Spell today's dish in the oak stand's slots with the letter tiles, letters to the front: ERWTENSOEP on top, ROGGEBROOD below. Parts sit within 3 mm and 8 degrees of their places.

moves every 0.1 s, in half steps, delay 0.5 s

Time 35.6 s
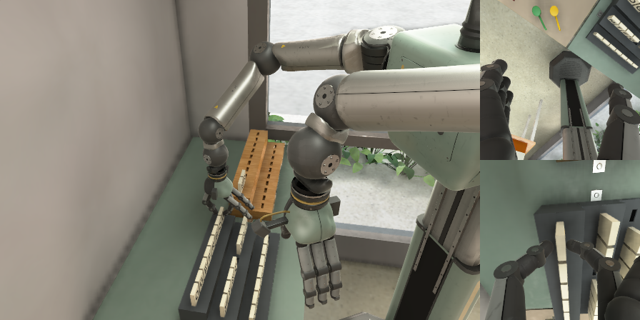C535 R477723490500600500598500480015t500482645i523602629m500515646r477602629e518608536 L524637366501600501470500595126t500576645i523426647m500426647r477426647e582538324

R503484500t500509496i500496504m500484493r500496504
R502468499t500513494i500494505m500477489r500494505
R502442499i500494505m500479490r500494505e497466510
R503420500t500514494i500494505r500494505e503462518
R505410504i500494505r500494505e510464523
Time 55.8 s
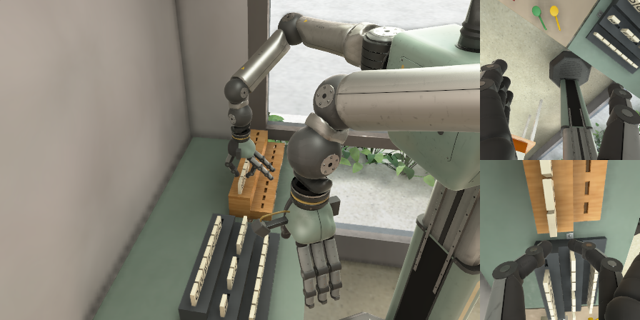C535 R496705516500600500598500480020t500480645i523603629m500518646r477603629e542595563 L524637366501600501470500595126t500576645i523426647m500426647r477426647e582538324

R490516390e445520414
R489516393500500503500
R489516393
R491516392
R491516392
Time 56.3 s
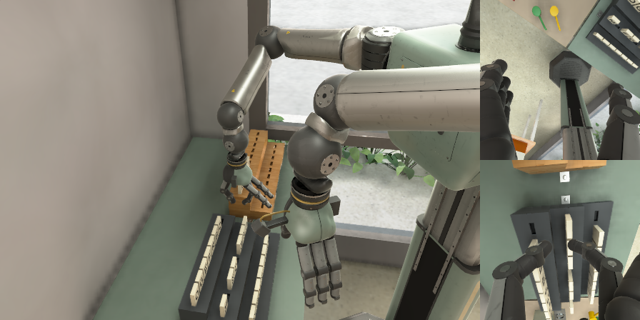C535 R493710486501600500598499480020t500480645i523603629m500518646r477603629e523599544 L524637366501600501470500595126t500576645i523426647m500426647r477426647e582538324

R490516390
R488516398
R491520409e491518402
R495522431
R496522458
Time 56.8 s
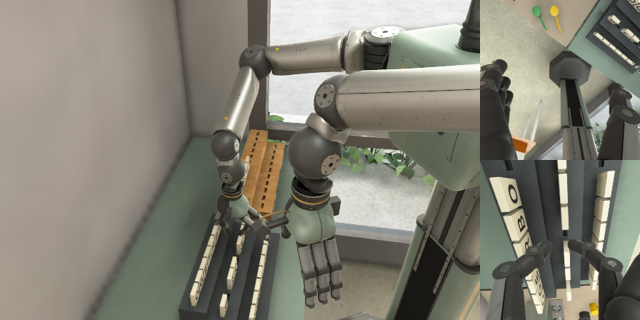C535 R489714460500600500598500480020t500480645i523603629m500518646r477603629e510605520 L524637366500600501470500595126t500576645i523426647m500426647r477426647e582538324

R500516483
R501506494
R501500502
hold
hold
